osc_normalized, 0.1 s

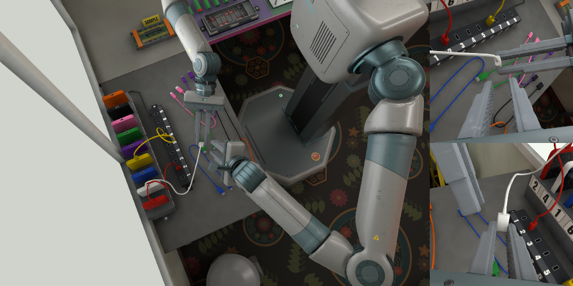R 508 61 142, 39 67 -63, 86 -51 0, 16. L 481 111 170, 11 -64 -76, -42 -72 55, 25. Base. Camera 609 388 1226, -12 -27 -96, -91 42 0

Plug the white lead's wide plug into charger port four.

[0.000, 0.000, 0.000, 0.000, 0.000, 0.000, 1.00, 0.040, -0.025, -0.005, 0.000, 0.000, 0.000, 0.61, 0.000, 0.000, 0.000]
